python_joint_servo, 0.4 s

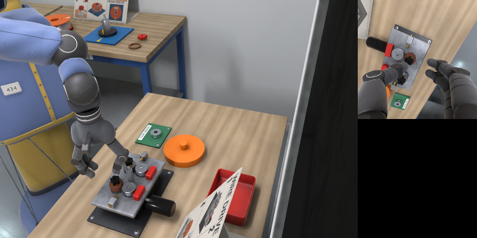R joints 134 9 -125 92 -62 43 -60, 783 31 154, 0 0 -100, -65 -76 0, 44, tips 0 -34 177, 15 33 178, -15 32 178. Torso joints 480. Base. Camera 1440 -158 809, -65 45 -61, 61 79 -6
arm.servo_j([2.345, 0.158, -2.189, 1.598, -1.090, 0.746, -1.055])
arm.gripper.move(0.044)
arm.move_thumb(0.000, -0.034, 0.177)
arm.move_index(0.015, 0.033, 0.178)
arm.move_middle(-0.015, 0.032, 0.178)
torso.move(0.480)
base.move(0.000, 0.000, 0.000)

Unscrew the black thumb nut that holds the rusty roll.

arm.servo_j([2.306, 0.195, -2.091, 1.631, -1.189, 0.697, -0.585])
arm.gripper.move(0.117)
arm.move_thumb(0.000, -0.071, 0.177)
arm.move_index(0.015, 0.070, 0.178)
arm.move_middle(-0.015, 0.069, 0.178)
